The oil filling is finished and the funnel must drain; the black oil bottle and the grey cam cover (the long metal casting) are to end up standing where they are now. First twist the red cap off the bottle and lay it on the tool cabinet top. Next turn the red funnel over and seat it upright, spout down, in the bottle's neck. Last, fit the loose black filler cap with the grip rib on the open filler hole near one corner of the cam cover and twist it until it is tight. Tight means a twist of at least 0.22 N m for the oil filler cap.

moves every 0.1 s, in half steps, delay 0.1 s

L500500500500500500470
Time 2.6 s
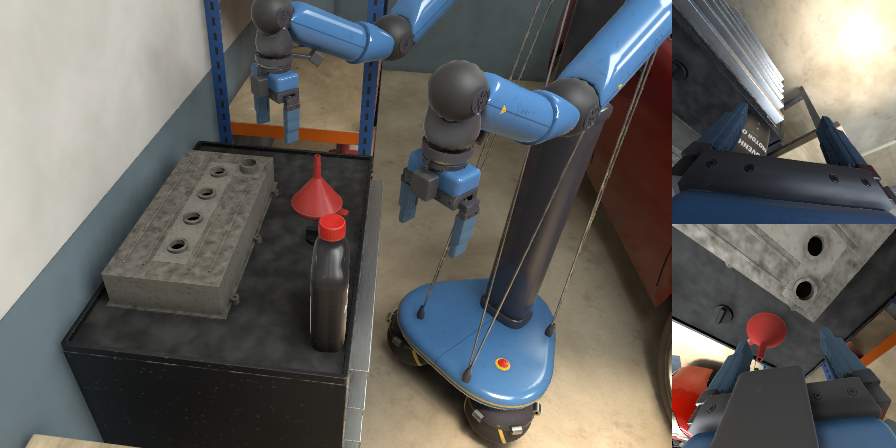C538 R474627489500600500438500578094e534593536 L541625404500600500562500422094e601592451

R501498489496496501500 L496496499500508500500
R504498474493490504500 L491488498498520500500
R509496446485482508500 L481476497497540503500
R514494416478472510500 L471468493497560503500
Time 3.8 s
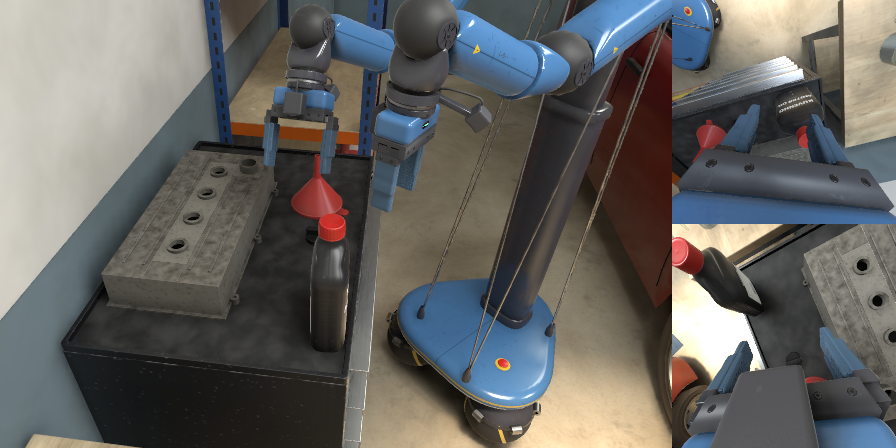C538 R488619437491585449405508531094e543592526 L523604401493600494440491420064e590572448

R556456403467474517500 L467448500490582501500
R556454411467476515500 L469448502490582501500
R548460430472482511500 L470448504487582499500
R534472454481488507500 L470446505487582499500
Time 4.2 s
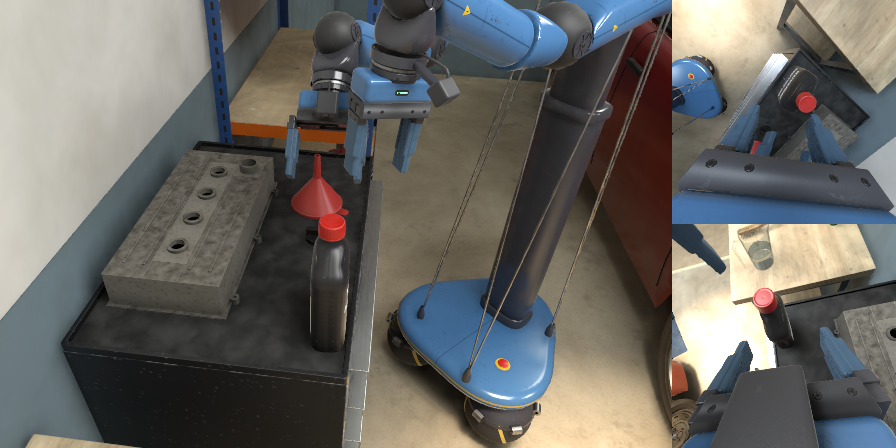C538 R501609417494570428401502511094e548591521 L516593401489599492405487471064e586561448

R519482477489494505500 L473446507487580499500
R506492492 L475450506487578499500
L479460507487564499500
L487470505491544498500
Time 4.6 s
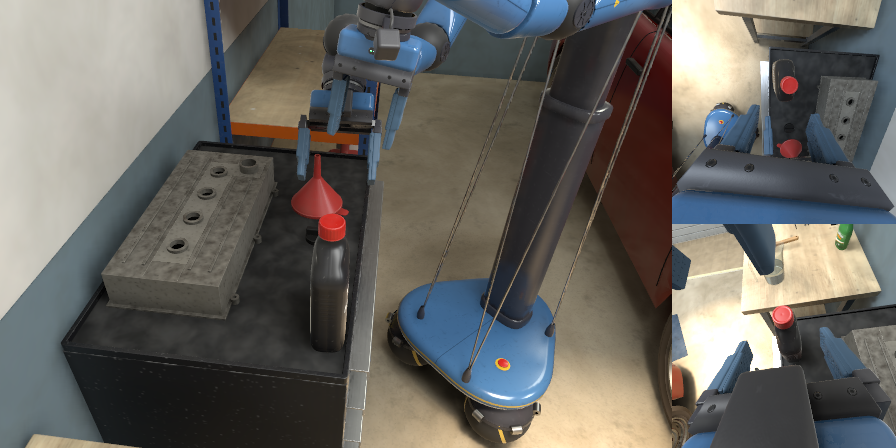C538 R504606412495564424400500507094e550591520 L510581402485598490407489535064e583549449

L494484501496524499500
hold
R500500500
hold
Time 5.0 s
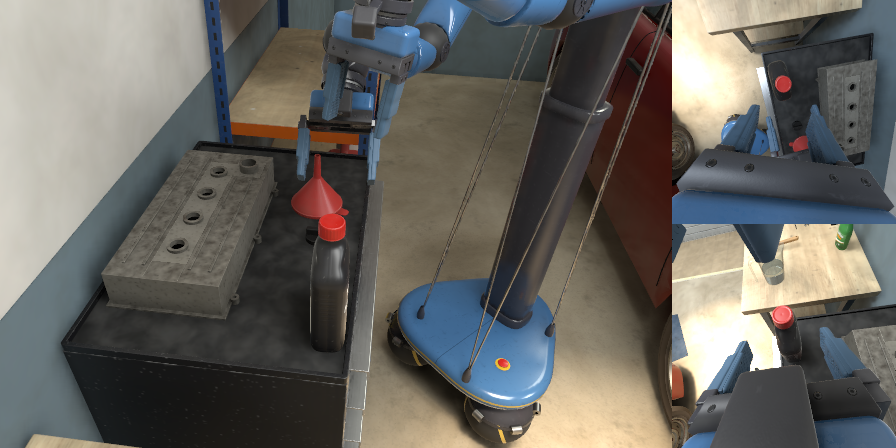C538 R504606412495564424400500507094e550592520 L509579403484598490411490545064e583547449

hold
R500504502 L500502502
R500514502e500516500 L500514502e500516500
R500530502e500532500 L500530500e500532500
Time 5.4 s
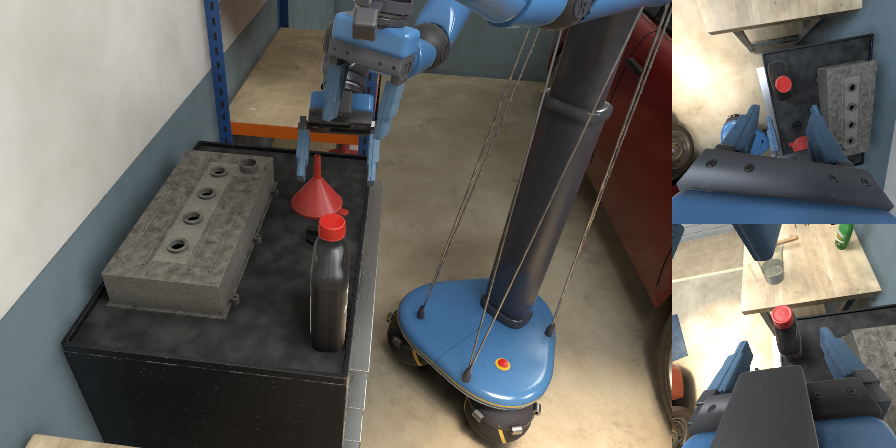C538 R504607412495564424400500507094e550592520 L509580403484598490411490545064e583547449

R500542500e500542500 L500544500e500542500
R500552498e500544502 L500552498e500550500
R500550498e500544502 L500550500e500550500
R500542500e500542500 L500542500e500544500
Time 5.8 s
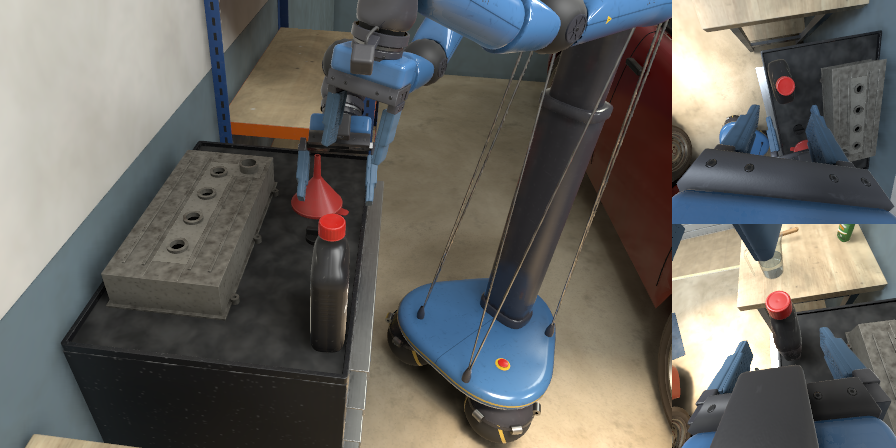C538 R504618412495565424400500507094e550600520 L509590402484598490411490545064e583556449

R502538501e500542500 L500538502e500540500
R502538501e500542500 L500538502e500542500
R500540502e500542500 L502540501e500542500
R500538500e500540500 L500538500e500540500
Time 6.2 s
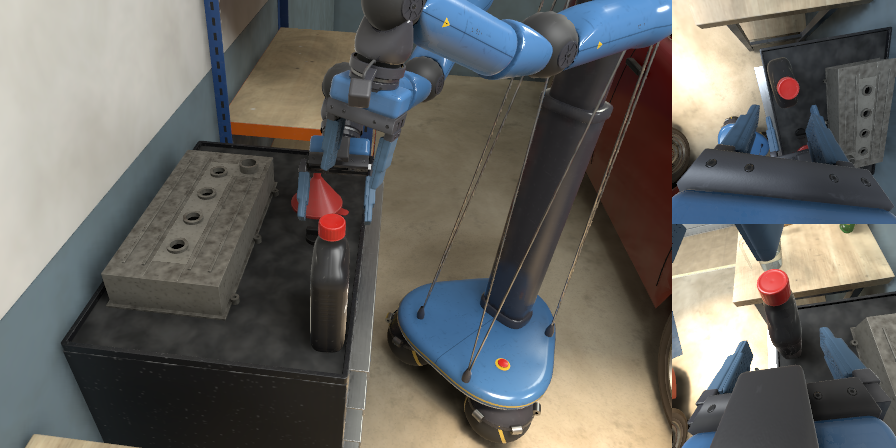C538 R504627412495564424400500507094e550609520 L509599403484598490411490545064e583566449

R500536500e500540500 L500536500e500538500
R500528500e498538499 L500528500e500532500
R500514500e496522499 L500514500
L502502501
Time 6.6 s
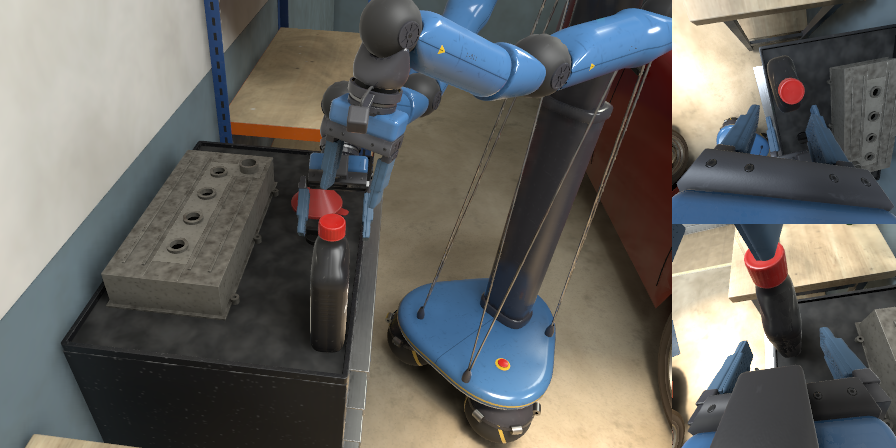C538 R504634412495564424400500507094e550618520 L509607402484598490411490545064e583574449

hold
hold
hold
R498516486500496500500
